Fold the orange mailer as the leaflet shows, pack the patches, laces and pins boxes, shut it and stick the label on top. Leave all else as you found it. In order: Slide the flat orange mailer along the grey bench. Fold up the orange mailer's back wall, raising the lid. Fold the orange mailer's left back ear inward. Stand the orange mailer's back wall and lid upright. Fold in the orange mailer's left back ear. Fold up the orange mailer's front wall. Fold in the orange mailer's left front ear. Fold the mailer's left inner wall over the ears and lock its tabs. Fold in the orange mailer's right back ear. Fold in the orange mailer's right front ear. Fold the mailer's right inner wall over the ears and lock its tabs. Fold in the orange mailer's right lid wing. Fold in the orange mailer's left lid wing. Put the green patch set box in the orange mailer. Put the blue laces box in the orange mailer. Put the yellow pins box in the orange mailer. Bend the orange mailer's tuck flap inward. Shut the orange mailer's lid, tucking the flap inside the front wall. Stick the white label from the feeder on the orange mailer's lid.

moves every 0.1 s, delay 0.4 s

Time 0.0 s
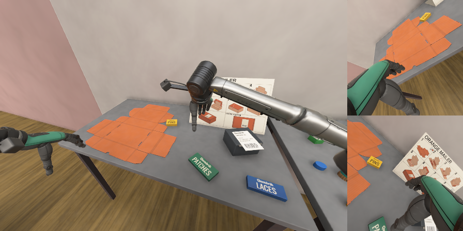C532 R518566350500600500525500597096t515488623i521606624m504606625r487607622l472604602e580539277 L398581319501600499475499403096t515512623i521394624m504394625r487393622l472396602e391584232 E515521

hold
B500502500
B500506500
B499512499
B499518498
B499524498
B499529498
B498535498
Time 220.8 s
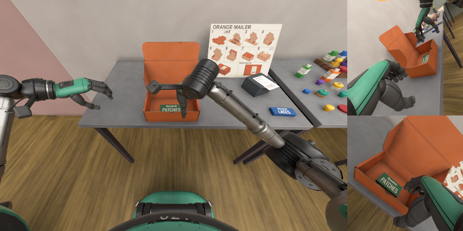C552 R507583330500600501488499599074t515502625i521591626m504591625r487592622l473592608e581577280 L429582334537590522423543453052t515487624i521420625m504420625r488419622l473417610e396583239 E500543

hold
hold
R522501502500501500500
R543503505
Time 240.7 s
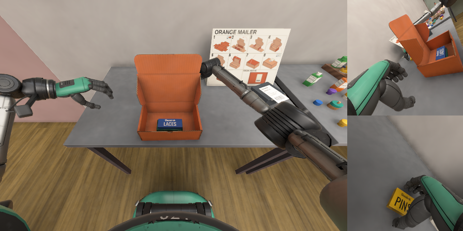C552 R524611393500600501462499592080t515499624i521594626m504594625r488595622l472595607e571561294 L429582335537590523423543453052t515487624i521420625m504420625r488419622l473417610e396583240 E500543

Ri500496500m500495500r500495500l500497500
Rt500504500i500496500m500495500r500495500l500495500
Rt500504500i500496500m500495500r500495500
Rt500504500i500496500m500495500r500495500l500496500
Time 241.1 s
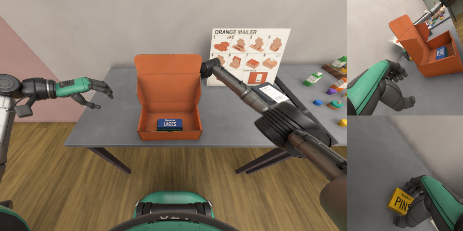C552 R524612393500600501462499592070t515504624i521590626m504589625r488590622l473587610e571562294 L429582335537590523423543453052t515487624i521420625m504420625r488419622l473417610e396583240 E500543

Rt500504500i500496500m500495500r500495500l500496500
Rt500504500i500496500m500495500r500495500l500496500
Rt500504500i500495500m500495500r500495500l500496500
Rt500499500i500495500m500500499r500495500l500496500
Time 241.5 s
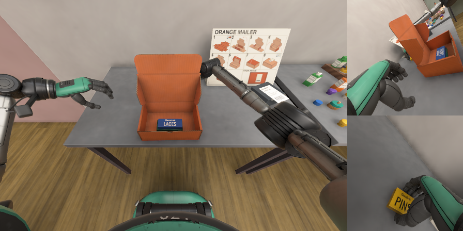C552 R524612393500600501462499592059t515509624i521585626m504582625r488583622l473581609e571561294 L429582335537590523423543453052t515487624i521420625m504420625r488419622l473417610e396583240 E500543

Ri500495500m500501500r500495500l500496500
Ri500494500r500501500l500496500
Rt500501500i500494500l500496500
Rt500504500i500499500m500499500r500499500l500501500
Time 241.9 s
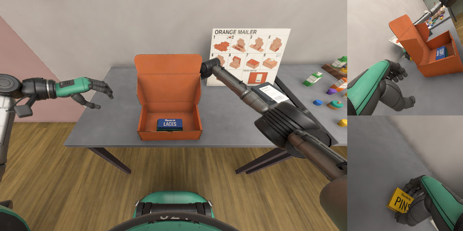C552 R524612393500600501462499592051t515512624i521580626m504577626r488577622l473576609e571561294 L429582335537590523423543453052t515487624i521420625m504420625r488419622l473417610e396583240 E500543

Rt500509499i500498499m500498499r500499500l500502500
Rt501514499i500495499m500497499r500498499
Ri499493499r500498499
Rt500513499i499491499m500496500l500499500
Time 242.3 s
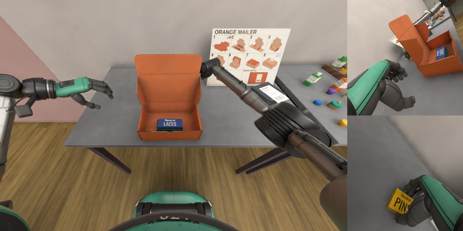C552 R524612393500600501462499592051t515510624i521574626m504578625r488576622l473571609e571561294 L429582335537590523423543453052t515487624i521420625m504420625r488419622l473417610e396583240 E500543

hold
hold
Rl500499500
hold
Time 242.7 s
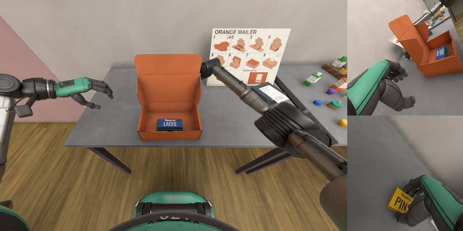C552 R524612393500600501462499592047t516513624i521576626m504576625r488575621l473573609e571561294 L429582335537590523423543453052t515487624i521420625m504420625r488419622l473417610e396583240 E500543

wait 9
R500487500
R500473500
R500459500
R500453498
R499447496500502500500e510481505
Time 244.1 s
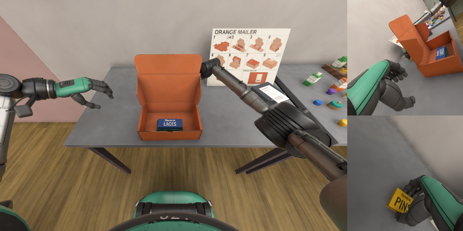C552 R524611393500600501462499592047t515513624i521575626m504575625r488575621l473571609e571561294 L429582335537590523423543453052t515487624i521420625m504420625r488419622l473417610e396583240 E500543

R499446493499504500500e510479504
R500446491499505500500
R500445489500506500500
R499446489500506500500
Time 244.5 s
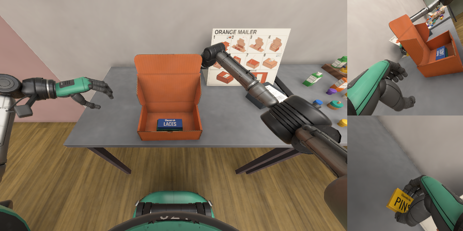C552 R524597393500600501462499592047t515513624i521575626m504575625r488575621l473571609e573557295 L429582335537590523423543453052t515487624i521420625m504420625r488419622l473417610e396583240 E500543

R498446489500506500500
R499446489499506500500
R499446489499506500500
R499446489500506500500
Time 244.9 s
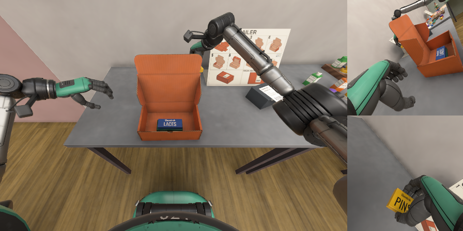C552 R524575389500600501469499595047t515513624i521575626m504575625r488575621l473571609e577550297 L429582335537590523423543453052t515487624i521420625m504420625r488419622l473417610e396583240 E500543

R499446489500506500500
R499446489500506500500e493469504
R499450490499506500500e491469503
R499468493e494479502
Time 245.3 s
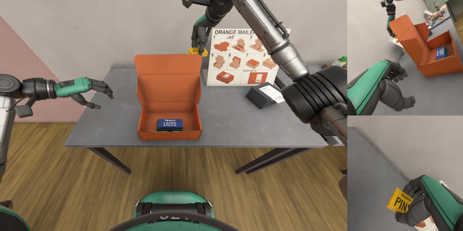C552 R524551384500600501478499598047t515513624i521575626m504575625r488575621l473571609e577541299 L429582335537590523423543453052t515487624i521420625m504420625r488419622l473417610e396583240 E500543

R500488497
hold
hold
B499500500
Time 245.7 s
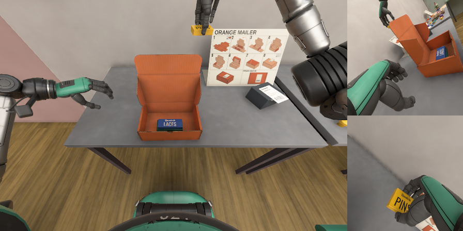C552 R524530380500600501486499599047t515513624i521575626m504575625r488575621l473571609e574529301 L429582335537590523423543453052t515487624i521420625m504420625r488419622l473417610e396583240 E500543

B490502501
B475504502
R499497496501500500500 B462506502
B458506502
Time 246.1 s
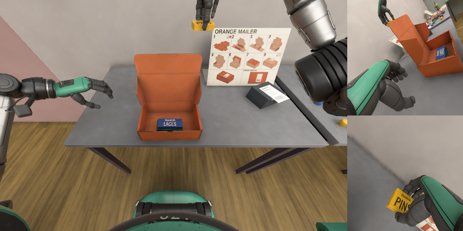C552 R524529380500600500487500599047t515513624i521575626m504575625r488575621l473571609e573527301 L429581335537590523423543453052t515487624i521420625m504420625r488419622l473417610e396583240 E500543

Rt499513499m500497499r500499500 B464505502
B480503501
hold
hold
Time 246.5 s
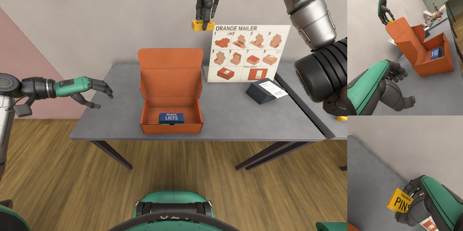C552 R524529380500600500486500599047t515513624i521575626m504575625r488575621l473571609e574527302 L429582335537590522423543453052t515487624i521420625m504420625r488419622l473417610e396583242 E500543

hold
R500498498
hold
Rt501513498i500492498
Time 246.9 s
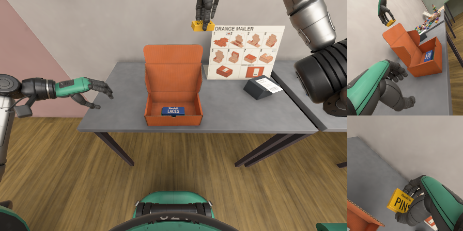C552 R524528380500600501487499599047t514513625i521575626m504575625r488575621l473571609e573527301 L429581335537590523423543454052t515487624i521420625m504420625r488419622l473417610e396583240 E500543

hold
hold
hold
hold
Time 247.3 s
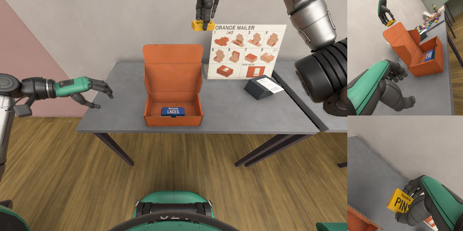C552 R524528380500600501486499599047t514513625i521575626m504575625r488575621l473571609e573527302 L429581335537590523423543454052t515487624i521420625m504420625r488419622l473417610e396583241 E500543

R493499477
R487499457
R484500447
R484499446e513509496
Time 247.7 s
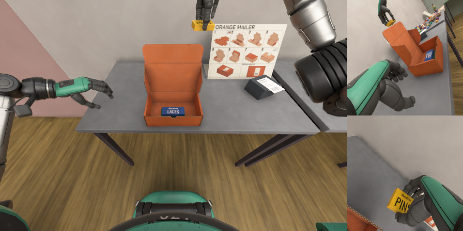C552 R524529380500600501486499599047t514513624i521575625m504575625r488575621l473571609e573527301 L429582335537590523423543453052t515487624i521420625m504420625r488419622l473417610e396583240 E500543

R483499446e517498494
R484501447499501500500e519487493
R486506451e519484492
R488515458t502513499i500492499e517487492
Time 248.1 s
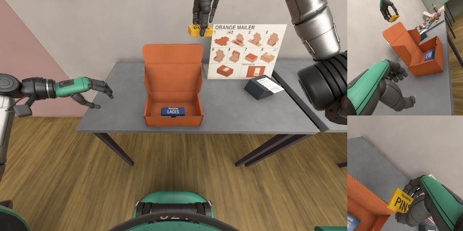C552 R519529364500600502487498599047t514513624i521575625m504575625r488575621l473571609e578531300 L429581335537590523423543453052t515487624i521420625m504420625r488419622l473417610e396583240 E500543

R491527469e516496492
R494538479e514508493
R497548487
R498552492499500500500
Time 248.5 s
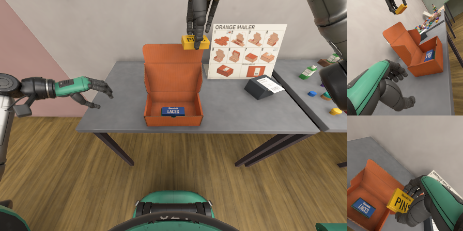C552 R513530343500600502487498599047t515513624i521575625m504575625r488575621l473571609e585528297 L429581335537590523423543453052t515487624i521420625m504420625r488419622l473417610e396583240 E500543

R498555494
R498555494
R498555494e508523491
R498554495500501500500e506521492
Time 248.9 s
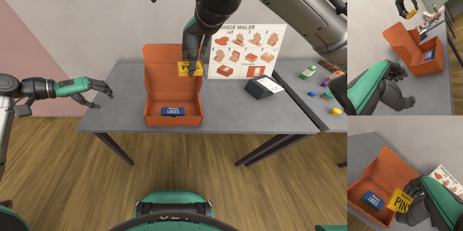C552 R511547335500600501488499599047t516513624i521575625m504575625r488575621l473571609e591531294 L429581335537590523423543453052t515487624i521420625m504420625r488419622l473417610e396583240 E500543

R494549500500502500500e499519496
R488542507500503500500e488523501
R479530519500505500500
R474523526500506500500t499512499
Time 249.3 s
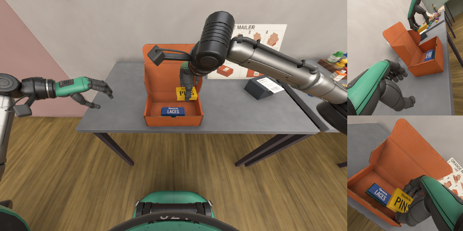C552 R510570333500600500488500599047t516513624i521575625m504575625r488575621l473571609e595542291 L429581335537590523423543453052t515487624i521420625m504420625r488419622l473417610e396583240 E500543

R477523526500505500500
R485527520501503500500
R494530513
R499528507
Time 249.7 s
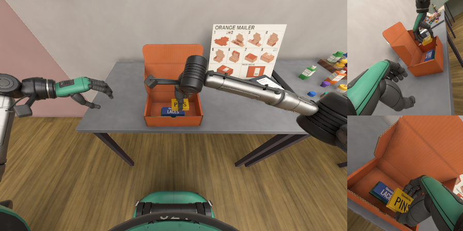C552 R504586337500600500493500600047t516513624i521575625m504575625r488575621l473571609e590550291 L429581335537590523423543453052t515487624i521420625m504420625r488419622l473417610e396583240 E500543

R501523503
R500516501t501510499i500494499
R500508500t500503500i500498500m500499500r500499500
Rt500499500i500501500m500501500r500501500l500501500
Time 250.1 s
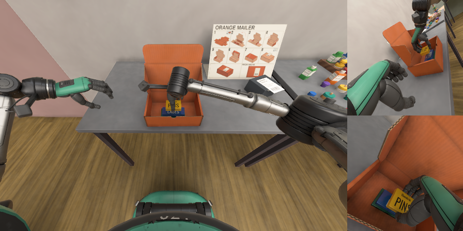C552 R498597345500600500497500600047t515513624i521575625m504575625r488575621l473571609e581555294 L429582335537590523423543453052t515487624i521420625m504420625r488419622l473417610e396583240 E500543

Rt500499500i500501500m500502500r500502500l500502500
R500500500t500499500i500502500m500502500r500503500l500503500
Rt500498500i500502500m500503500r500503500l500503500
Rt500495500i500507500m500506500r500507500l500507500
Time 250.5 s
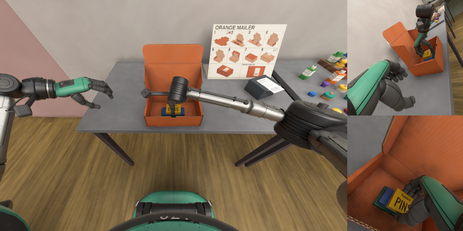C552 R498603345500600501497499600048t515512625i521575626m504575625r488575621l473571609e581558293 L429582335537590523423543453052t515487624i521420625m504420625r488419622l473417610e396583240 E500543

Rt500493500i500511500m500510500r500511500l500516499
Rt500496500
hold
Rl500502500
hold
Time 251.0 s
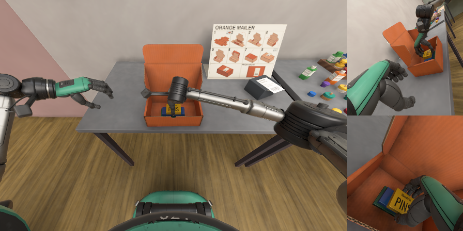C552 R498603345500600501497499600056t515509625i521579626m504580625r488580622l473576609e581558293 L429582335537590523423543453052t515487624i521420625m504420625r488419622l473417610e396583240 E500543

Rt500501500
hold
hold
hold
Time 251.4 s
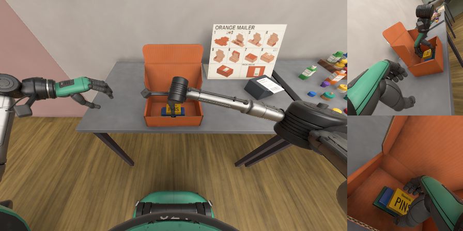C552 R498603345500600501497499600068t515505625i521588626m504588625r488589621l472590609e581558293 L429582335537590523423543453052t515487624i521420625m504420625r488419622l473417610e396583240 E500543

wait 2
R500486499e501492503
R501473496e502487505
R504461489500499500500e507485503
R510460480499498500500e514486499
R519463472500496500500
R527470469500494500500t500502500i500498500m500497500r500497500l500497500 L503500499501501501500t500497500i500503500m500503500r500503500l500501500
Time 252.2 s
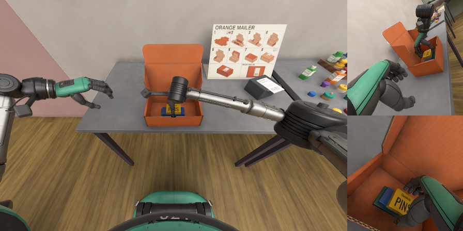C552 R498601345500600501497499600067t515505624i521588626m504588625r488589621l472590609e581557293 L429582335537590523423543453052t515487624i521420625m504420625r488419622l473417610e396583240 E500543

R524468477500495500500t500508500i500493500m500492500r500491500l500491500 L515501497504504505500t500495500i500505500m500505500r500505500l500506500
R516459490501498500500t500511500i500489500m500488500r500488500l500489500 L529502495507507509500i500505500m500505500r500505500l500508500
R506450502501501500500t500510500i500490500m500495500r500495500l500495500e501478506 L537503494509510511500t500496500i500505500m500504500r500505500l500503499
R501445509501503500500t500503500i500495500m500495500r500495500l500497500e492474511 L539504493510511512500t499497500l500503500
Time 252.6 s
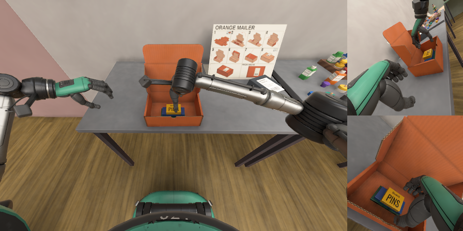C552 R502586338500600501494499600067t515505624i521588626m504588625r488589621l472590609e587551293 L429582335537590523423543453052t515487624i521420625m504420625r488419622l473417610e396583240 E500543

R499444512502503500500t500503500i500497500e486473513 L539503493511511513500t500499500i500501500
R499444513502503500500i500497500m500499500e486474512 L540503493511511513500t500492499i500504499m500503499
R499447514502503500500t501510499i500494499m500497500e484474511 L540504492511511512500t500499500i500501500m500501500
R497451516502503500500t500502500i500499500m500499500e484475509 L539504493511511512500t500493499i500504499m500502499
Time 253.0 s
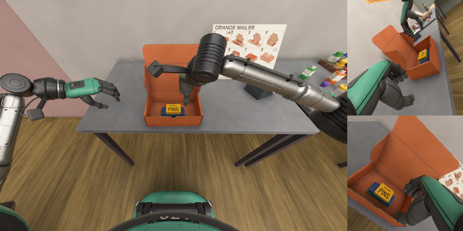C552 R509573332499600503490497599049t515514625i521579626m504578625r488579622l473580609e594545291 L437582334531591526416539462043t516482624i521425625m504425625r488424622l473423610e396583240 E500543

R495461520502502500500t500499500i500502500m501500500 L537507495510510511500t500502501i500499501m500499501
R493469524m500501500 L532512499508509509500
R491480529t500498500i500502500m500501500 L524522506505506505500
R490487532 L515530512502502502500
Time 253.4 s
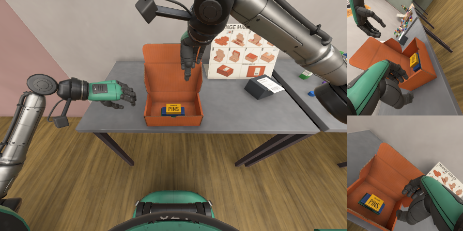C552 R509547338499600505495495600039t515520624i521573625m504575625r488576622l473578609e588534295 L455584331517591537405525483033t515477624i521429625m504428625r488427622l473425610e397583243 E500543

R489492534 L507532514
R488495533 L502531514t500497500i500504500m500504500r500503500l499501500
R491504526 L500527512t500495500i500506500m500506500r500505500l499503500
R494515517t500503500i500497500m500497500r500497500l500497500 L499525510t500495500i500506500m500506500r500505500
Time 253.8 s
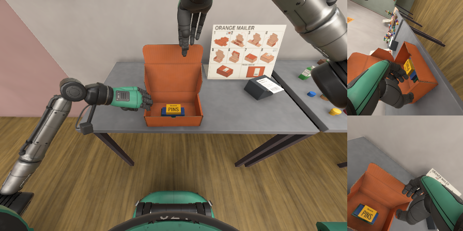C552 R507535346500600506497494600040t515519624i521574625m504575625r488575622l473578609e581527299 L467588331510588546401513496035t515478624i521428626m504427626r488427622l473425610e400584248 E500543

R498522510t500505500i500495500m500495500r500495500l500495500 L500521509t500495500i500506500m500506500r500505500l500504500
R500522504t500505500i500495500m500495500r500495500l500495500 L500517508t500495500i500506500m500506500r500505500l500505500
R501515501t500504500i500495500m500495500r500495500l500495500 L500510505t500495500i500507500m500507500r500505500l500505500
R500508500t500504500i500495500m500495500r500495500l500495500e504501499 L500505502t500496500i500507500m500507500r500505500l500506500
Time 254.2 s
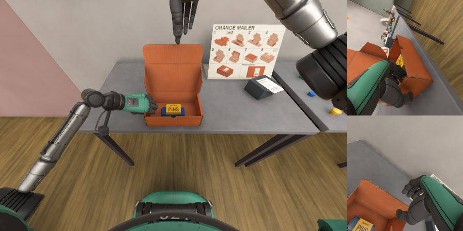C552 R502532359500600506497494600041t515519624i521575625m504575625r488575622l473578609e573524301 L470601337510588546401512497032t515477625i521430626m504430626r488429622l472426610e404587247 E500543

Rt500504500i500495500m500495500r500495500l500495500 Lt500495500i500507500m500507500r500505500l500506500
Rt500504500i500495500m500495500r500495500l500495500 Lt500495500i500507499m500507499r500505500l500507499
Rt500504500i500494500m500495500r500495500l500495500 Lt500499499i500504499m500502499r500506500l500507499
Rt500505500i500494500m500495500r500495500l500495500 Lt500491497i500505498m501503498r500509500l500510500
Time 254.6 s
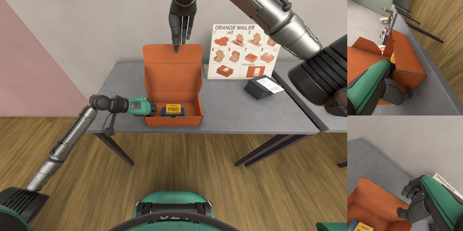C552 R501540363500600507497493600031t515524624i521570625m504570625r488570622l472573609e573529301 L469609340510588546401513497018t515470625i521438626m504438626r488436622l472431610e405588248 E500543

Rt500505500i500494500m500495500r500495500l500495500 Lt501482493i499508496m501505497
Rt500505500i500494500m500495500r500495500l500495500 Lt502476491i499510496m501506497r500504498l501502500
Rt500505500i500494500m500495500r500495500l500495500 Lt503475491m500504498r501505498l502504499
Rt500505500i500494500m500495500r500495500l500495500 Lt502477491i499511496m500505498
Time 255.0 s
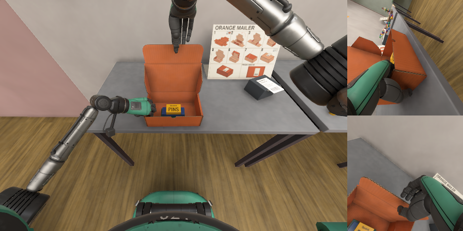C552 R501541363499600507497493600019t515529624i521563626m504563625r488563622l472566609e574528301 L470610341510588546401513497007t515467625i521446626m503445626r488443622l472441609e405588248 E500543

Rt500505500m500495500r500495500l500495500 L500503501i499512495r501504498l501502499
Rt500502500m500498500r500499500l500495500 L500506503l502502499
Rt500509497i499494498m500499499r500498499l500494500 L499510505
Rt502518493i499491496m500497498r500496498 L499514506
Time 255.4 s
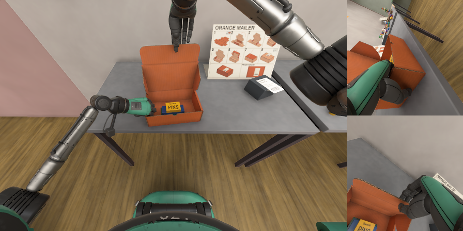C552 R501541363499600507497493600006t515535625i521555626m504556625r488557622l472559609e574528301 L470610341510588546401512497004t516465624i521446625m504446625r487446622l472445610e405588248 E500543

Rt502523490i499488494m501494496
Rr501496498l501498499
R500500503500501500500t503523490i498488495m500494497l501497499
Rm500495498
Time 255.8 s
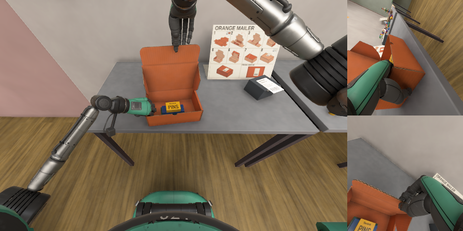C552 R501541363499600507497493600001t515537625i521551626m504554626r487555622l472552609e574528301 L470610342510588547401513498004t516465624i520447625m504446625r487447622l472446610e406589249 E500543

R500500502501501500500
R500500500508501500500l502497499
R501501498515501500500
R501501496519501500500
